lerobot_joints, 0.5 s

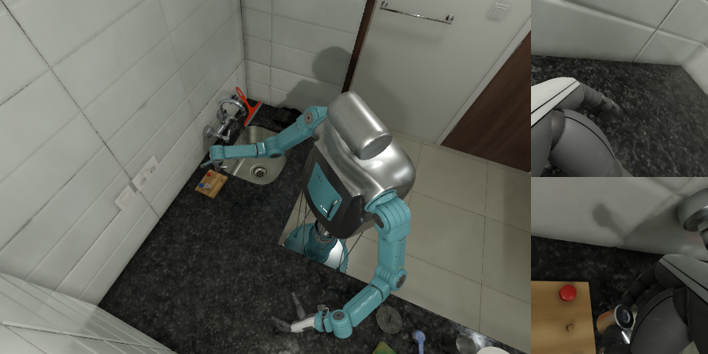R joints 27 21 5 77 -11 -101 79, 452 -477 83, -1 17 -99, -8 -98 -17, 10, tips 18 29 107, 18 63 109, 6 45 63. L joints -5 27 17 101 74 -59 36, 443 308 162, 23 -89 -39, -88 -36 31, 96, tips 15 12 123, 21 -106 124, 4 -106 125. Torso joints 450. Base. Camera 586 450 1368, -23 -50 -84, -91 41 0
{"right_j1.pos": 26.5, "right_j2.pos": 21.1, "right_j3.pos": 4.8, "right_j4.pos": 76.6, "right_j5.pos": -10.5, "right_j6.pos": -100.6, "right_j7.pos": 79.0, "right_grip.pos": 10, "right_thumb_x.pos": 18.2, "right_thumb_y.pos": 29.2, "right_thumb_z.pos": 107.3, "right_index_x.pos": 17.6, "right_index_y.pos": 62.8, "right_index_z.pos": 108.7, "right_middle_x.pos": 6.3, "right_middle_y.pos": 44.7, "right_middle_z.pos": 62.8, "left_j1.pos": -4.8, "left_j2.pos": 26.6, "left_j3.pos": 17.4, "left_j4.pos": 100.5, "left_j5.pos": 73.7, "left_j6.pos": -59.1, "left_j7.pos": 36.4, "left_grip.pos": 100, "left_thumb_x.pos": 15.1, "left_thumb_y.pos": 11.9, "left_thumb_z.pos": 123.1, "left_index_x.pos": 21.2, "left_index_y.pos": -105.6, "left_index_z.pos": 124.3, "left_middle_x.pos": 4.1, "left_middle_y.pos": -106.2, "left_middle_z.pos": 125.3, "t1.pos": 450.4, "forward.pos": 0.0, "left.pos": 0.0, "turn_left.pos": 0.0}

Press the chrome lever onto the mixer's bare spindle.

{"right_j1.pos": 2.1, "right_j2.pos": 28.7, "right_j3.pos": 12.0, "right_j4.pos": 105.3, "right_j5.pos": 4.6, "right_j6.pos": -86.8, "right_j7.pos": 57.7, "right_grip.pos": 0, "right_thumb_x.pos": 21.4, "right_thumb_y.pos": 53.7, "right_thumb_z.pos": 92.5, "right_index_x.pos": 23.6, "right_index_y.pos": 38.3, "right_index_z.pos": 90.9, "right_middle_x.pos": 6.3, "right_middle_y.pos": 44.9, "right_middle_z.pos": 62.8, "left_j1.pos": -4.8, "left_j2.pos": 26.5, "left_j3.pos": 17.4, "left_j4.pos": 100.5, "left_j5.pos": 73.7, "left_j6.pos": -59.1, "left_j7.pos": 36.4, "left_grip.pos": 100, "left_thumb_x.pos": 15.1, "left_thumb_y.pos": 11.9, "left_thumb_z.pos": 123.1, "left_index_x.pos": 21.2, "left_index_y.pos": -105.6, "left_index_z.pos": 124.3, "left_middle_x.pos": 4.1, "left_middle_y.pos": -106.1, "left_middle_z.pos": 125.3, "t1.pos": 450.4, "forward.pos": -0.1, "left.pos": -0.1, "turn_left.pos": 0.0}
